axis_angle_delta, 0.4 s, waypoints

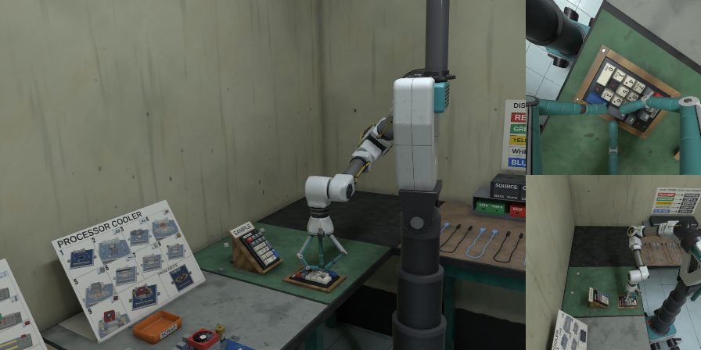R 324 -139 12, 0 0 -100, 98 -18 0, 23, tips 0 -18 168, 16 9 167, -16 9 168. Base. Camera -156 1266 724, 42 -88 -24, -91 -42 -6

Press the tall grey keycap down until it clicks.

position: 0.5 0.0 -0.1; gripper: 0.6; thumb: 0.0 0.9 0.0; index: -0.7 -0.4 0.0; middle: 0.9 -0.5 0.0
